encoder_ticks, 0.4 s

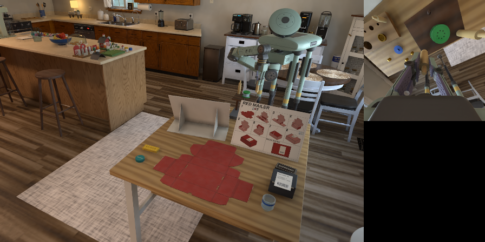R joints 49 112 -59 115 -56 106 -95, 567 101 296, 1 1 -100, -14 -99 -1, 20. Torso joints 613. Base. Camera 2201 1063 927, -59 -65 -48, -75 66 2
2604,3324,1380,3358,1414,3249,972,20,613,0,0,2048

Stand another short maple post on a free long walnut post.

2618,3302,1366,3387,1398,3240,972,12,613,0,0,2048
